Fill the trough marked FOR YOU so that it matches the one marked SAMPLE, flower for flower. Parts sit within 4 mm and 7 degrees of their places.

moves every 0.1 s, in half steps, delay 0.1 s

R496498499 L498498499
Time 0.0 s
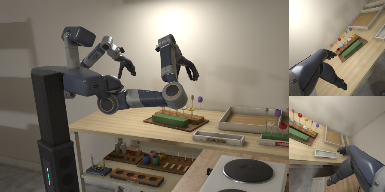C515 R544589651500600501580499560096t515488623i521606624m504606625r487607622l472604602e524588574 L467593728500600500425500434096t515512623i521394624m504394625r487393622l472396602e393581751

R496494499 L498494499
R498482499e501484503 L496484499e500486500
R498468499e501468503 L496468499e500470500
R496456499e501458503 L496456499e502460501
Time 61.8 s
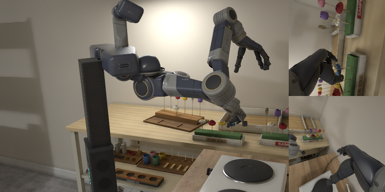C515 R601564569501600501598499521096t515488623i521606624m504606625r487607622l472604602e555567511 L610658663475578558412508453033t515487624i515420626m506457569r490459560l478460554e539593665

L502462488t500494500i500504500m500500504r500500504l501501505
L487462508t500488500i500512500m500500502
L469470538500502500500t500495500i500504500l501500502
L451478573502504501500i500502500l500500501e484484600
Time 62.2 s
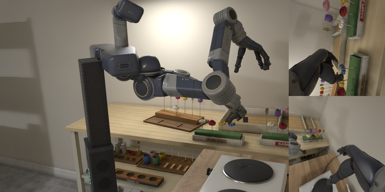C515 R601564569501600501598499521096t515488623i521606624m504606625r487607622l472604602e555567511 L610651662476578558412508453026t515482624i515424626m506457574r490459565l479461559e539590668

L436484595504504501500t500497500i500504500e472486613
L429488603504502501500t500497500e457490614
L429488603503502503500t500496500e449488605
L429488601503502503500t500497499i500505499e441486599
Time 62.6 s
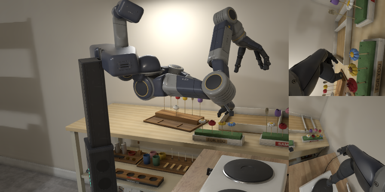C515 R601564569501600501598499521096t515488623i521606624m504606625r487607622l472604602e555567511 L598647681478576560411509456019t515477624i515430626m506456574r490459566l479461560e533587693

L430488599504502501500t500498500i500501500e433486592
L431488602504504501500e426478585
L431488602503504503500e424478574
L431488602503502503500i500499500e417474568
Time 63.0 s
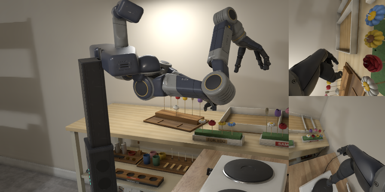C515 R601564569501600501598499521096t515488623i521606624m504606625r487607622l472604602e555567511 L582645703479574563409509459015t515475624i515433626m506456574r490459566l479461560e517583714

L431488602504502501500e414472558
L431486602506504502500e408474550
L432488600e404472543
L432488600504502501500e405464534
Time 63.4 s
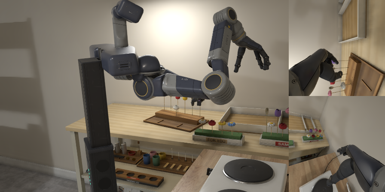C515 R601564569501600501598499521096t515488623i521606624m504606625r487607622l472604602e555567511 L568642727479572566408509461016t515475624i515432626m506456574r490459566l479461560e497577728

L430488599504504501500e404466524
L432486600504504501500e398468517
L432486600504504501500e405472507
L430488599504504501500e414468500
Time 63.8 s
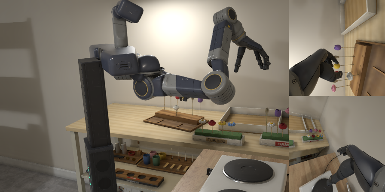C515 R601564569501600501598499521096t515488623i521606624m504606625r487607622l472604602e555567511 L553639749480570569407509464016t515475624i515432626m506456574r490459566l479461560e474569734

L432488600504504501500e422470494
L436488599504502501500e432476491
L445490598504502501500e449482490
L470494591502502501500
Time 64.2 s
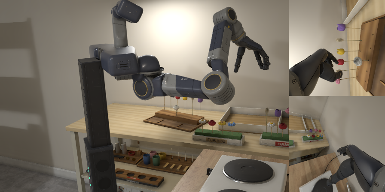C515 R601564569501600501598499521096t515488623i521606624m504606625r487607622l472604602e555568511 L538637772481568571406508467016t515475624i515432626m506456574r490459566l479461560e456563733

L499500580
L514502559
L519502538
L512500514503502499500
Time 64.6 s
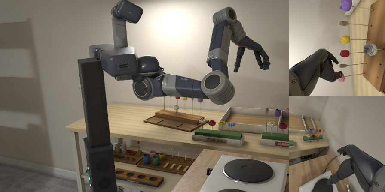C515 R601564569501600501598499521096t515488623i521606624m504606625r487607622l472604602e555567511 L536637790481567572406508467016t515475624i515432626m506456574r490459566l479461560e455562733

L502498501
hold
L499498497500500500500
hold
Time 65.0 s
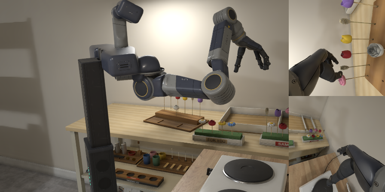C515 R601564569501600501598499521096t515488623i521606624m504606625r487607622l472604602e555567511 L538637792482566572406509468016t515475624i515432626m506456574r490459566l479461560e456564733

hold
hold
hold
hold
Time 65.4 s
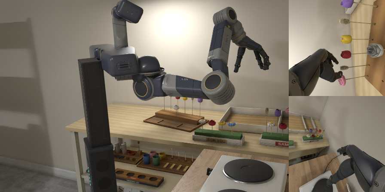C515 R601564569501600501598499521096t515488623i521606624m504606625r487607622l472604602e555568511 L538637792481567572406508468016t515475624i515432626m506456574r490459566l479461560e456564733

L497498495
L499498496
hold
hold
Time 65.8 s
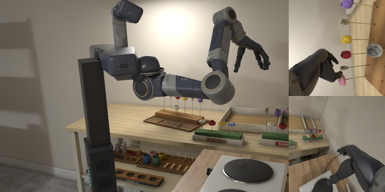C515 R601564569501600501598499521096t515488623i521606624m504606625r487607622l472604602e555567511 L538637792482567572406508468016t515475624i515432626m506456574r490459566l479461560e456564733

hold
L497510503
L495520509
L494520511
L494516511
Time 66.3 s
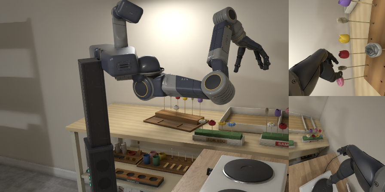C515 R601564569501600501598499521096t515488623i521606624m504606625r487607622l472604602e555568511 L538640794481567572406508468016t515475624i515432626m506456574r490459566l479461560e456566734

L495514509
L496512505
L497506501
hold
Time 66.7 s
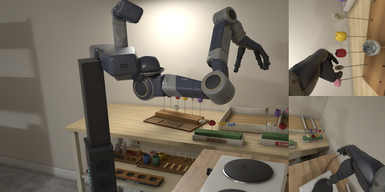C515 R601564569501600501598499521096t515488623i521606624m504606625r487607622l472604602e555567511 L537644796481567572406508468016t515475624i515432626m506456574r490459566l479461560e456569734

hold
Lt500496500i500505500
L498498499t500495500i500506500
L498500499t500495500i500506500
Lt500495500i500506500
Lt500496500i501506500
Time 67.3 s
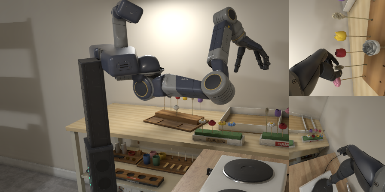C515 R601564569501600501598499521096t515488623i521606624m504606625r487607622l472604602e555567511 L537644796481567572406508468009t515470624i516437626m506456574r490459566l479461560e456570734

Lt500496500i501506500
Lt500495500i501507500
Lt500495500i501506500
Lt500495500i501506499
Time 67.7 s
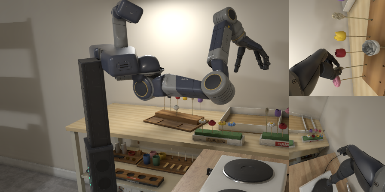C515 R601564569501600501598499521096t515488623i521606624m504606625r487607622l472604602e555567511 L537644796481567572406508468000t515465625i516444626m506456574r490459566l479461560e456570734

Lt500495500i500504499
Lt500495500
Lt500497499i500504499
Lt500492497i501509497m500500498r500500499l500499498
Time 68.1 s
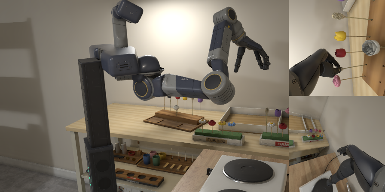C515 R601564569501600501598499521096t515488623i521606624m504606625r487607622l472604602e555567511 L537644796481567572406508468000t515461625i517448626m506456574r490459566l479461560e456570734

Lt501488496i502512496m500500497r500500497l501500497
Lt501487495i502512495m500500497l501500497
Lt501488496i502511496m500500497r500500497l501499497
Lt501491497i502508497m500500497r500500497l501500497
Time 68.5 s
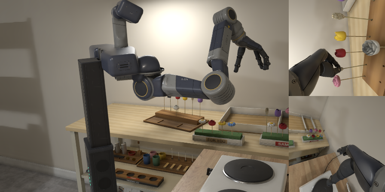C515 R601564569501600501598499521096t515488623i521606624m504606625r487607622l472604602e555567511 L537644796481567572406508468000t515460625i517450625m506456572r490459563l479461557e456570734

Lt500496499i501504499m500500497l500500498
Lt500498499i500501500m500500497r500499498l500499498
Lt500498499i499498500m500500501r499499501l500499501
Lt500495498i500502499r499500502l500500502
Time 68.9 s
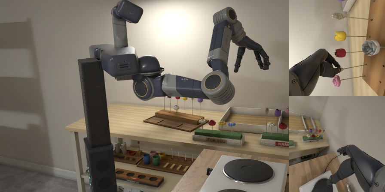C515 R601564569501600501598499521096t515488623i521606624m504606625r487607622l472604602e555567511 L537644796481567572406508468000t515461625i517450625m506456568r491459560l479460554e456570734

hold
Lt500499499i500497501m500500502r500500502
Lt500508500i498486502m500500503r500500502l500500502
Lt500514500i498480501m500500504r500501503l500501503
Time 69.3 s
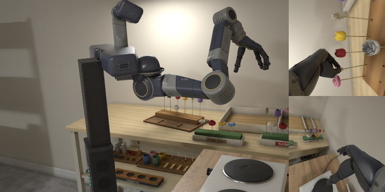C515 R601564569501600501598499521096t515488623i521606624m504606625r487607622l472604602e555567511 L537644796481567572406508468000t514462624i517450625m506456570r490459563l479460556e456570734

Lr500500502
Lr500500502
hold
hold
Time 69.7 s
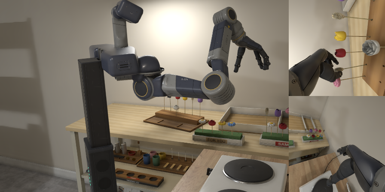C515 R601564569501600501598499521096t515488623i521606624m504606625r487607622l472604602e555567511 L537644796481567572406508468016t514475624i515432626m506456574r490460565l478461559e456570734

hold
hold
Lt501499500
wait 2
L501488492500498500500
L502478486500494500500
L506476487500482500500
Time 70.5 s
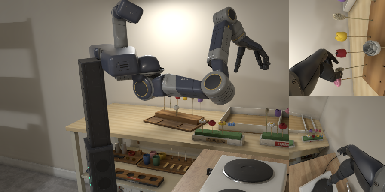C515 R601564569501600501598499521096t515488623i521606624m504606625r487607622l472604602e555568511 L537642795481567572406508467016t515475624i515431626m506456574r490460566l478461559e457569734

L506480494500468500500
L508482496500460500500
L507484498500460500500e563500501
L505486497500464500500
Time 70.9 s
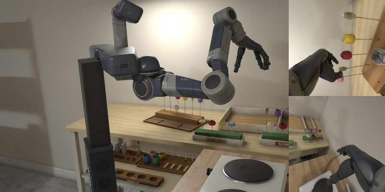C515 R601564569501600501598499521096t515488623i521606624m504606625r487607622l472604602e555567511 L538638794464567565417509445016t515475624i515431626m506456574r490460566l478461559e464568735

L503488497502470501500
L501492498502484501500
L498496499500496500500
hold
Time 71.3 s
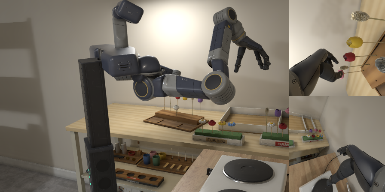C515 R601564569501600501598499521096t515488623i521606624m504606625r487607622l472604602e555568511 L539637793453567558428509431016t515475624i515431626m506456574r490460566l478461559e473568734

hold
L494502500500512500500e491490501
L491508503500524500500
L488510505500530500500
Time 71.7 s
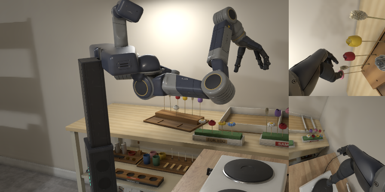C515 R601563569501600501598499521096t515488623i521606624m504606625r487607622l472604602e555567511 L539637794457567561424509436016t515475624i515431626m506456574r490460566l478461559e472567734

L488512505500532500500
L487508506501532498500
L487510506500530500500
L490512505500526500500
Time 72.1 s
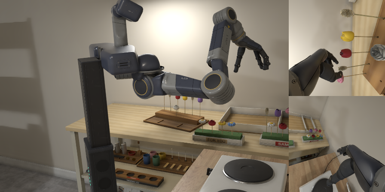C515 R601564569501600501598499521096t515488623i521606624m504606625r487607622l472604602e555567511 L537640796472567569411509456016t515475624i515431626m506456574r490460566l478461559e462567734

L492512506501520498500
L493512508500512500500
L495512509
L497506503500502500500
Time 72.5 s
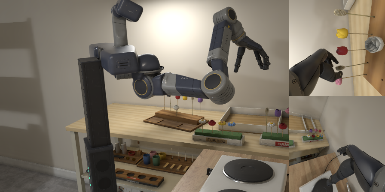C515 R601564569501600501598499521096t515488623i521606624m504606625r487607622l472604602e555567511 L536643798481566572406508468016t515475624i515431626m506456574r490460566l478461559e456568734

L498500499
hold
Lt500496500i500505500
L498498499t500495500i500506500
Lt500495500i500507500
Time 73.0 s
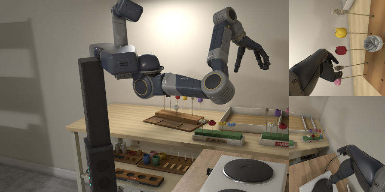C515 R601564569501600501598499521096t515488623i521606624m504606625r487607622l472604602e555567511 L536644798481567572406508468013t515473624i515433626m506456574r490460566l478461559e456569734

Lt500496500i501507500
Lt500496500i501507500
Lt500496500i501507500
Lt499500500i500503499
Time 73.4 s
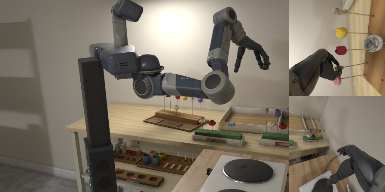C515 R601564569501600501598499521096t515488623i521606624m504606625r487607622l472604602e555567511 L536644798481567572406508468005t515468625i516440627m506456574r490460566l478461559e456569734

Lt500496498i501506497r500500499
Lt500491497i501510496m500500497r500500497l501499498
Lt501488496i501511496
Lm500500497r500500497l501499497
